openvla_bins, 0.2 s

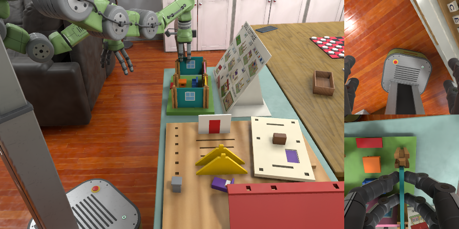R 63 -270 1348, 5 82 57, 5 -58 82, 0, tips 18 -7 147, 18 9 146, -18 8 147, -18 -8 146. L -256 -219 1303, 4 82 57, 82 30 -49, 126, tips 18 74 147, 18 -74 147, -18 -74 147, -18 74 147. Base. Camera 679, -4 -82 -57

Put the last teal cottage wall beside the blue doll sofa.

129 137 135 128 128 128 0 128 128 128 128 128 128 128 128 128 128 128 128 128 128 128 128 128 128 255 128 128 128 128 128 128 128 128 128 128 128 128 128 128 128
